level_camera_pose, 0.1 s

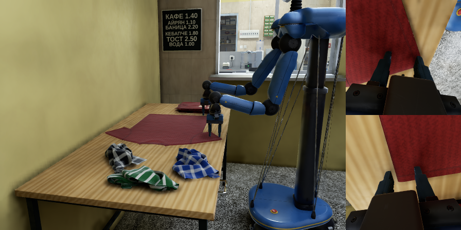R 253 530 2108, 0 100 0, -97 0 24, 42. L 241 530 1602, 0 100 0, 97 0 -24, 46. Base. Camera 1359, 0 25 97, 100 2 0
R563632777500600500403500524042 L560633651500600500597500476046 B500500500

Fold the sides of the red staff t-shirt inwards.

R563633777500600500403500524042
